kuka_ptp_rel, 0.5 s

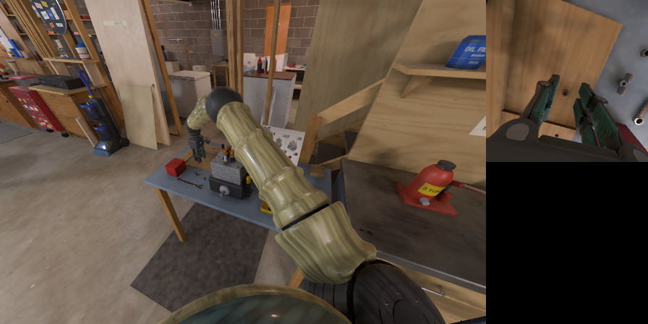R joints 110 5 5 52 -8 -57 -36, 998 -261 55, 1 -1 -100, -60 80 -1, 36. Torso joints 601. Base. Head -32 38. Camera 124 -46 682, 67 -42 -62, -53 -85 0

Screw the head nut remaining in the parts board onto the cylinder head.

PTP_REL {A1 -1.52, A2 0.01, A3 0.03, A4 -0.42, A5 -0.01, A6 1.09, A7 -0.03}
GRIP(21.1)
